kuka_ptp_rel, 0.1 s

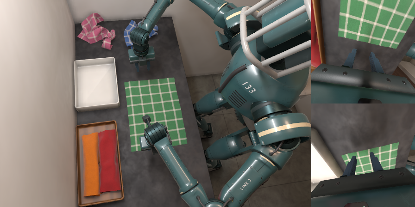R joints 92 58 -104 109 93 -78 139, 416 -251 90, -7 7 -100, -100 -1 7, 40. L joints 75 39 -82 107 -98 91 -22, 419 134 90, -5 -3 -100, -100 -1 5, 40. Torso joints 323. Camera 511 372 1063, -12 -40 -91, -99 15 6

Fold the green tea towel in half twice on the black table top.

R: PTP_REL {A1 0.57, A2 0.24, A3 -0.69, A4 0.63, A5 -0.16, A6 0.42, A7 0.39}
L: PTP_REL {A1 -0.02, A2 0.15, A3 0.02, A4 0.49, A5 -0.09, A6 -0.03, A7 0.29}
